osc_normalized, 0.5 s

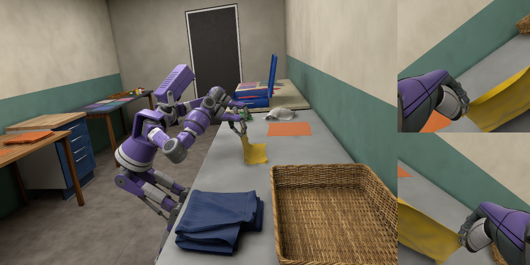R 586 -221 171, 24 0 -97, 97 0 24, 0, tips 15 44 122, 21 55 125, 4 53 124, -13 51 122. L 586 58 173, 25 0 -97, -97 0 -25, 0, tips 16 -44 122, 22 -58 125, 5 -57 124, -12 -54 122. Base. Camera 711 -1601 608, -23 93 -28, 97 21 -12

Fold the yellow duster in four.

[-0.208, -0.001, -0.140, -0.002, 0.063, 0.000, 1.00, 0.000, 0.000, 0.000, 0.000, 0.000, 0.000, 0.000, 0.000, 0.000, 0.000, 0.000, 0.000, -0.210, 0.001, -0.140, -0.002, 0.065, 0.000, 1.00, 0.000, 0.000, 0.000, 0.000, 0.000, 0.000, 0.000, 0.000, 0.000, 0.000, 0.000, 0.000, 0.000, 0.000, 0.000]
